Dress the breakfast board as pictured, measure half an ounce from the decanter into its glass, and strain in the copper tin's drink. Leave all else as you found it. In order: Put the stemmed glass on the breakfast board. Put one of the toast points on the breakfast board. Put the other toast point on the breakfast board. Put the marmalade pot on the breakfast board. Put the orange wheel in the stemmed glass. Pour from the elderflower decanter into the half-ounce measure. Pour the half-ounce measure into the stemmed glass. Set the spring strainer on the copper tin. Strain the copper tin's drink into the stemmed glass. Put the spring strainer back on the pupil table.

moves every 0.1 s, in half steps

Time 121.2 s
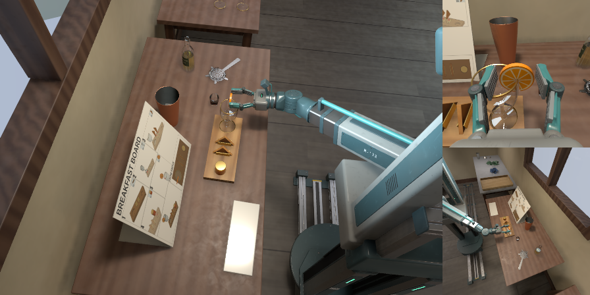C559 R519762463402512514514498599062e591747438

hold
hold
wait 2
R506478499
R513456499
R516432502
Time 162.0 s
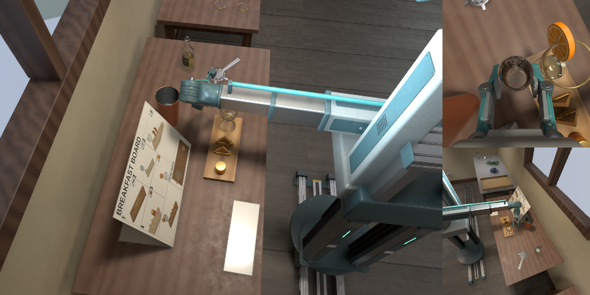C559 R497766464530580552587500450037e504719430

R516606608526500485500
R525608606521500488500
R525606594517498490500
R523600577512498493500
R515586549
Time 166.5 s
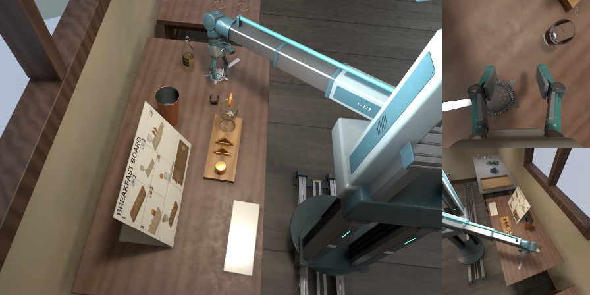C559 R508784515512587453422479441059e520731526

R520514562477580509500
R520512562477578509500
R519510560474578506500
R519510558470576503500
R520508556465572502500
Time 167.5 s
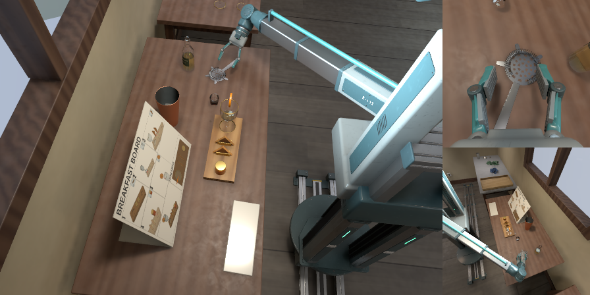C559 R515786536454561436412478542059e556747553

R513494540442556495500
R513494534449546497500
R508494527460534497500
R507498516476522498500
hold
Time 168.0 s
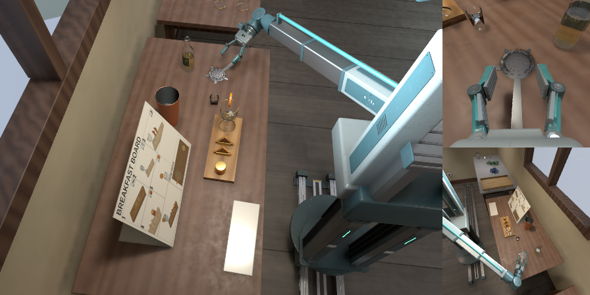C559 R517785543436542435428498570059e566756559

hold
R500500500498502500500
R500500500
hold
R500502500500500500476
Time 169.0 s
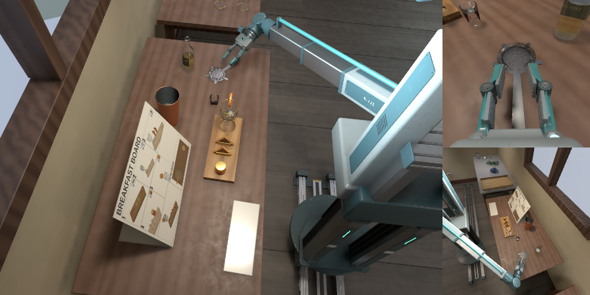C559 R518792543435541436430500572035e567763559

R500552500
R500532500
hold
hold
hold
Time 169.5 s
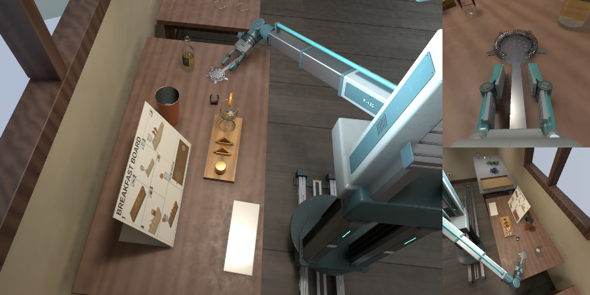C559 R517799543435540436430500572035e567769559

R500500500500500500465
hold
hold
hold
hold
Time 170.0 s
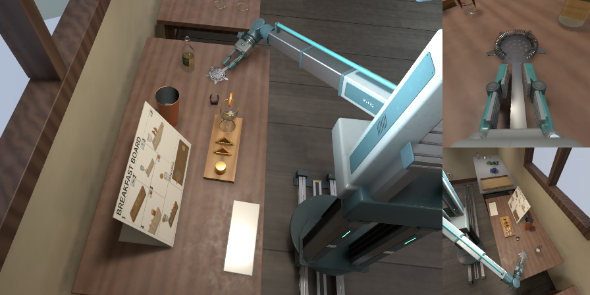C559 R518799543435540436430500572016e567769559

hold
hold
hold
hold
hold
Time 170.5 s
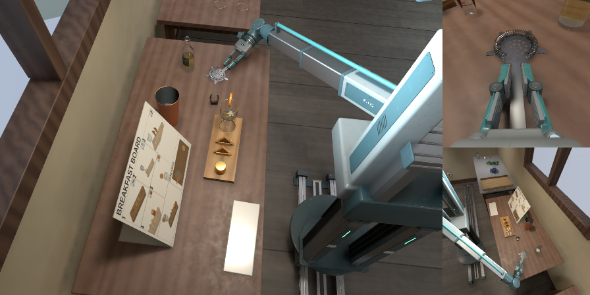C559 R518799543435540436430500571015e567769559

R500486500
R500472500502500500500
R499456498508496510500
R496450493515492522500
R490456489526488539500
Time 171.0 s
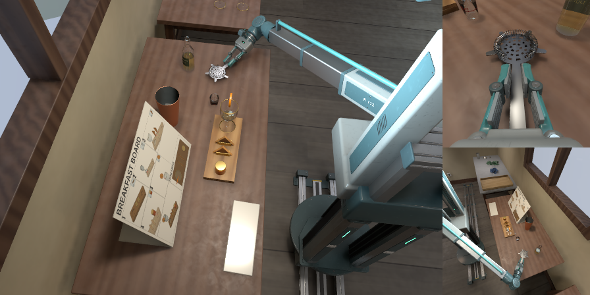C559 R517795543434541436430497571015e567764558

R485466486535484551500
R481474483543482561500
R481478483546480566500
R480480481548480569500
R480478479548480569500
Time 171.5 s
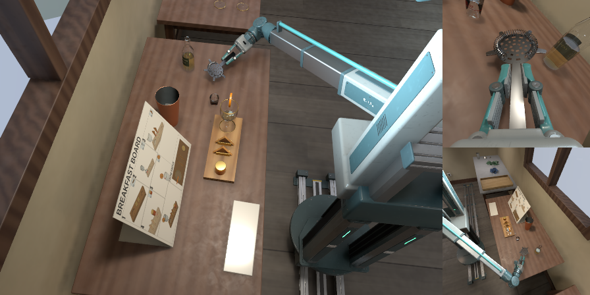C559 R514788540428530438432451554015e568764555

R477476474548482569500
R474472471550482569500
R469466464550484569500
R464462459550486569500
R460456452550490567500
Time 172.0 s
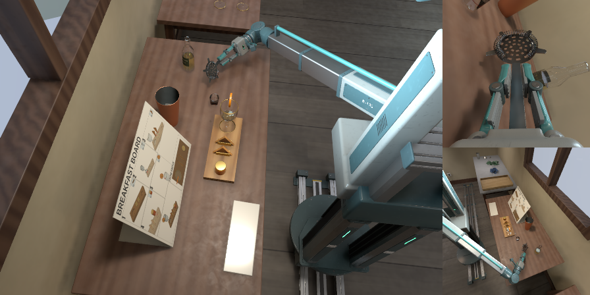C559 R509783534425517437460412525015e565766550

R455452446550492569500
R450446439550494569500
R449444437552494569500
R445442434552496569500
R446440432552496569500
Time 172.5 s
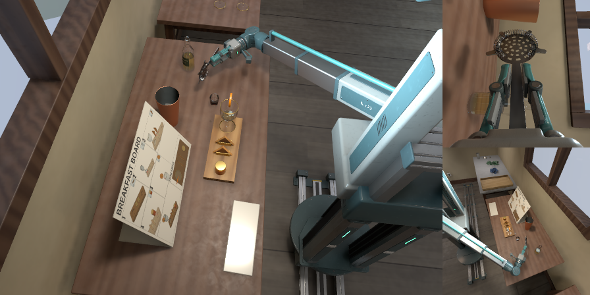C559 R501774524423505436499400494015e558764540

R444440432549496571500
R444440430549496571500
R444442430549494571500
R446442430550496569500
R446442432550496569500
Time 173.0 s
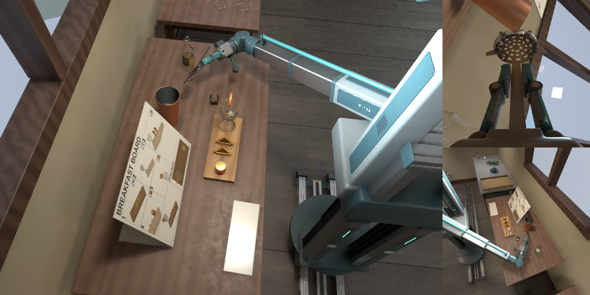C559 R489761509427490432547421461015e546761530

R446440432549496571500
R444442430549496571500
R441448425547496570500
R436462413545498570500
R430478402540498569500
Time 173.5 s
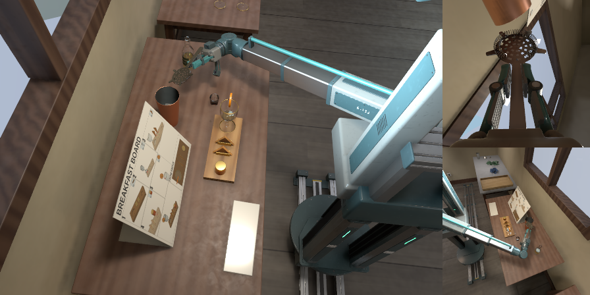C559 R478751495436481426576466444015e532756521

R435492407531500561500
R447500420524500549500
R467502447
R482502471
R493502488503500507500
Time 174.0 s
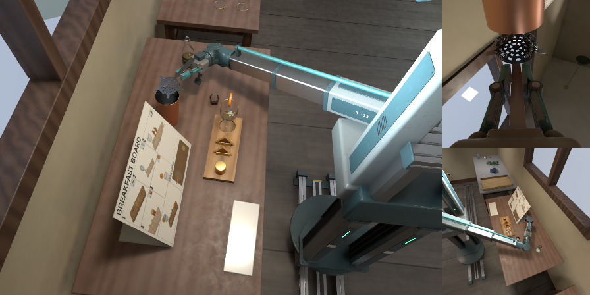C559 R468750481443474422581499441015e520759511

hold
R500500500
hold
hold
hold
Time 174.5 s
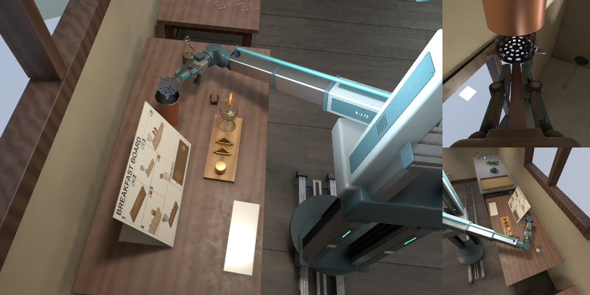C559 R468750480443474422581500441015e520759510

hold
hold
hold
R497506497
R494514490
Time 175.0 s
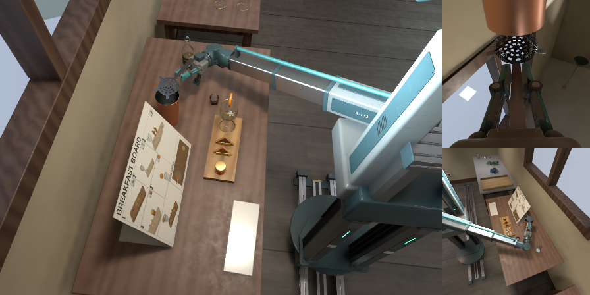C559 R468750481443474422581500441015e520759510

R490526483
R487534478502500500500
R490536483
R493532488
R497530495
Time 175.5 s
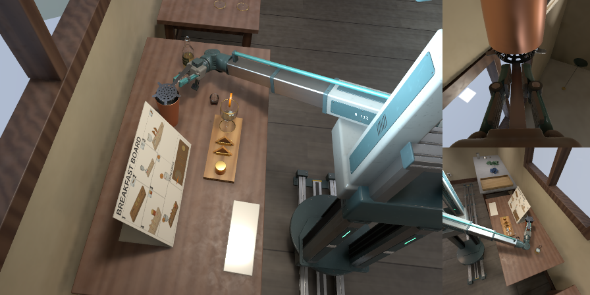C559 R466756478443474422581501441015e518764508

R499530498
R500530500
R501528502
R501524502
R500518502
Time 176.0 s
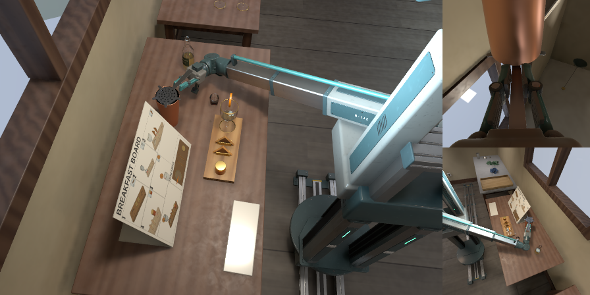C559 R466761477444474422581501441015e517769508

hold
R500506500
hold
hold
hold
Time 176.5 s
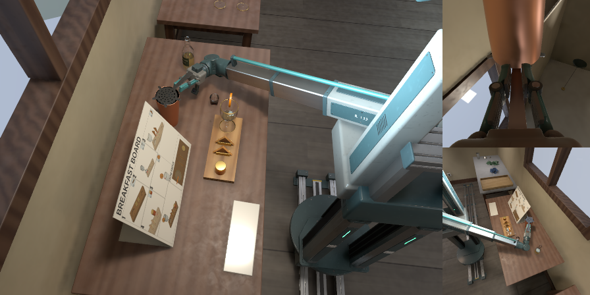C559 R466763478444474422581501441015e517770508

R500500500500500500529
hold
hold
hold
hold
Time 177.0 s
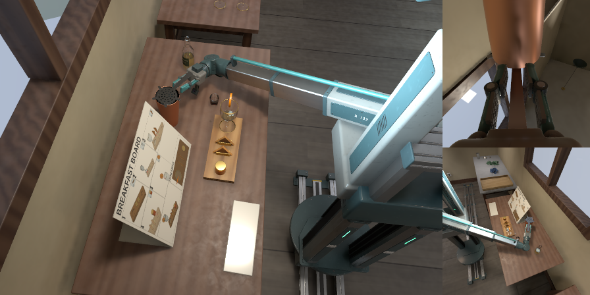C559 R466763478444474422581501441032e517770508

hold
hold
hold
hold
hold
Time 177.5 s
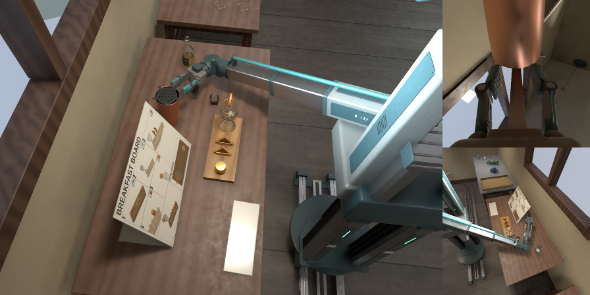C559 R466763478444474422581501441044e517770508

R509500512
R522500530
R537500552
R552500569
R559500581
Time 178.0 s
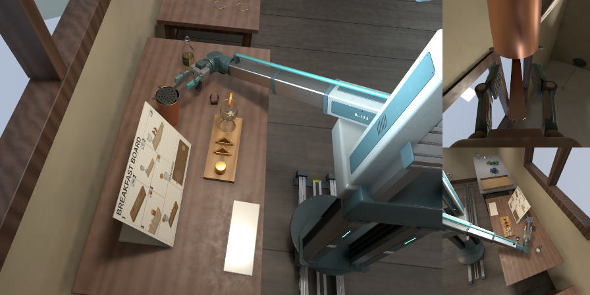C559 R470763482444474422581501441044e521770513

R563500582500500498500
R562502570496498491500
R559504547488498479540
R555506513478494462540
R552508479469492446540
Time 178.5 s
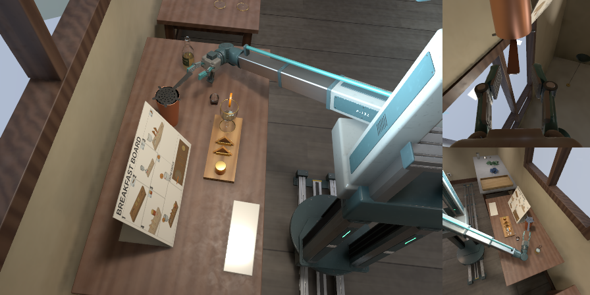C559 R482763496442475422581491442048e533770523

R549510458462490436540
R545512449459492429538
R540512450457492428500
R536512453456494426500
R530510460455494428500
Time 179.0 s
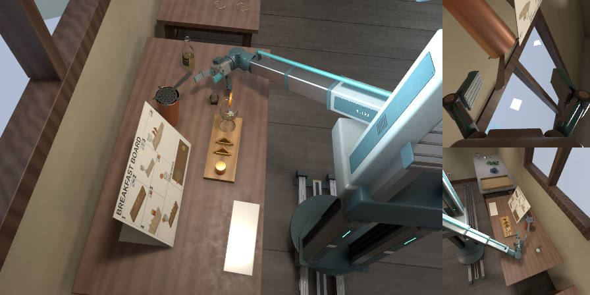C559 R491765487437483425568442456096e544767514

R526508467453496428500
R518508477453498430500
R514508485451500429500
R509508490451502429500
R506506491451504429500
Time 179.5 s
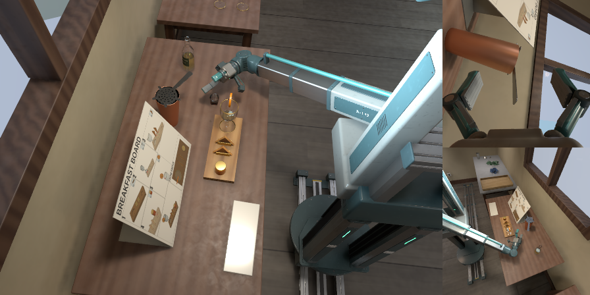C559 R494767483432490427536409478096e551764507

R504506493453504430500
R501508494453504430500
R497510493450504431500
R493512494450506431500
R485514494448508431500
